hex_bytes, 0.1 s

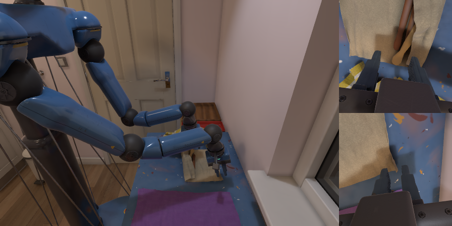R 205 635 572, 24 97 -1, 97 -24 -6, 22. L 96 614 736, 13 99 -1, -99 13 7, 50. Base. Camera 1504, -2 48 87, 100 5 0

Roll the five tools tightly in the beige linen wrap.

800800800800800800C2E80A8138227D780B85A833800800800
